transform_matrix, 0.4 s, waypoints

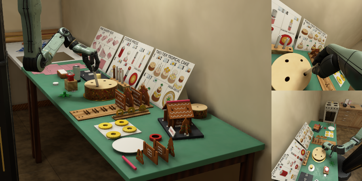R 408 205 183, 21 -13 -97, 84 -48 25, 5, tips 20 44 149, 31 67 150, 8 68 150, -14 51 67. Base. Camera 53 -2196 855, 23 92 -32, 97 -25 0
matrix: 0.496 0.842 0.212 0.408 0.868 -0.479 -0.128 0.205 -0.006 0.247 -0.969 0.183; gripper: 0.005; thumb: 0.020 0.044 0.149; index: 0.031 0.067 0.150; middle: 0.008 0.068 0.150; ring: -0.014 0.051 0.067
base: 0.000 0.000 0.000

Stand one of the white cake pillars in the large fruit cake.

matrix: 0.495 0.842 0.213 0.405 0.869 -0.478 -0.129 0.207 -0.006 0.249 -0.969 0.179; gripper: 0.000; thumb: 0.021 0.053 0.146; index: 0.030 0.063 0.148; middle: 0.008 0.063 0.148; ring: -0.013 0.051 0.067
